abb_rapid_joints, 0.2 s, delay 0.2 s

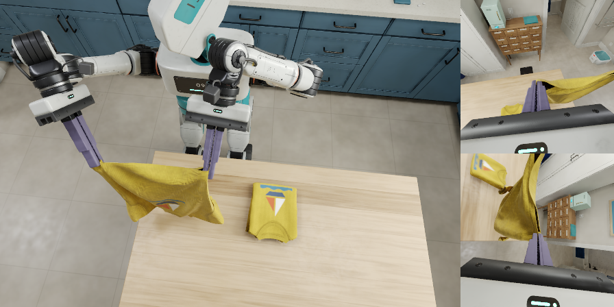R joints 129 31 -66 62 95 -98 -52, 551 -174 520, 62 36 -70, 77 -9 63, 3. L joints 138 17 -79 62 91 -98 46, 549 94 521, 70 -10 -71, -6 -100 7, 2. Torso joints 315. Base. Camera 771 170 1155, -40 -5 -92, -11 99 0
T_ROB_R: MoveAbsJ [128.8,31.0,-65.5,62.0,95.4,-98.2,-51.6], vmax, fine, tool0;
T_ROB_R: g_MoveTo 2.6;
T_ROB_L: MoveAbsJ [137.6,16.8,-79.3,61.5,91.0,-97.6,45.9], vmax, fine, tool0;
T_ROB_L: g_MoveTo 2.0;
Set_torso [315.3];
Set_base [0.0,0.0,0.0];

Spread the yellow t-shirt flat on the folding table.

T_ROB_R: MoveAbsJ [128.3,30.6,-65.7,66.8,96.8,-101.2,-46.6], vmax, fine, tool0;
T_ROB_R: g_MoveTo 0.0;
T_ROB_L: MoveAbsJ [136.6,22.0,-78.2,68.7,93.2,-100.9,48.3], vmax, fine, tool0;
T_ROB_L: g_MoveTo 0.0;
Set_base [-0.1,0.0,0.0];
